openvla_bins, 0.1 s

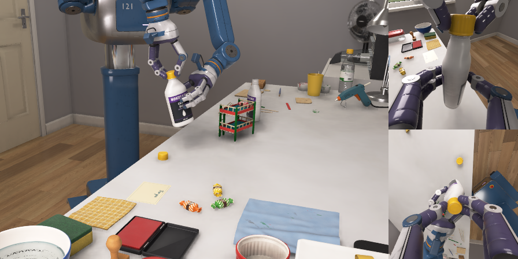R -66 -162 1181, 20 90 39, -91 2 42, 19, tips 0 -18 144, 12 16 145, -12 20 146. L -40 -84 1217, -60 64 -47, -69 -12 71, 36, tips 0 32 146, 12 -21 146, -12 -22 146. Camera 444, 2 -95 -30

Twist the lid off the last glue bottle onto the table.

128 127 129 119 91 112 8 128 128 128 128 128 128 128 128 128 128 128 128 128 128 128 44 128 128 128 128 128 128 128 128 128
